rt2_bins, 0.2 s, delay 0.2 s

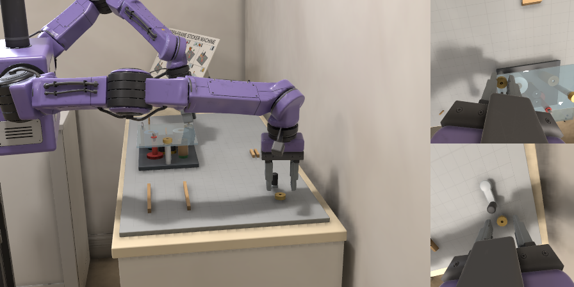R 645 -395 50, 3 10 -100, 97 -25 0, 46. L 505 38 105, 19 -8 -98, -42 -91 0, 25. Base. Camera 230 -1585 574, 20 93 -32, 98 -22 -2

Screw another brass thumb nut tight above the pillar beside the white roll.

0 128 128 128 128 128 128 129 127 128 129 128 128 44 212 128 128 128
